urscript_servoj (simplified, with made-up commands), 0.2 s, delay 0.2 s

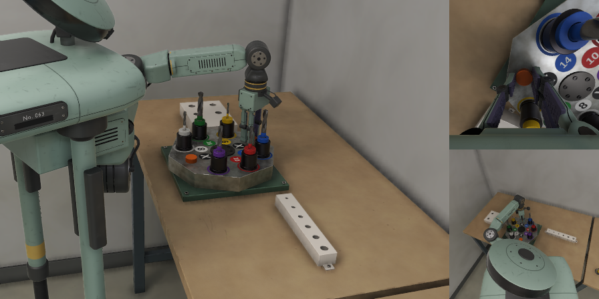R joints -53 105 81 91 75 98 40, 756 48 84, 1 0 -100, -99 -16 -1, 30. Torso joints 608. Base. Camera -370 -981 787, 63 64 -44, 73 -68 5
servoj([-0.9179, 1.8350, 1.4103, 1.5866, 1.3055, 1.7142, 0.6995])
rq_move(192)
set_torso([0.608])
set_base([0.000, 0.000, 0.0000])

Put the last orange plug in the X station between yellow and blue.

servoj([-0.9139, 1.8367, 1.4130, 1.5802, 1.2998, 1.7209, 0.6981])
rq_move(170)
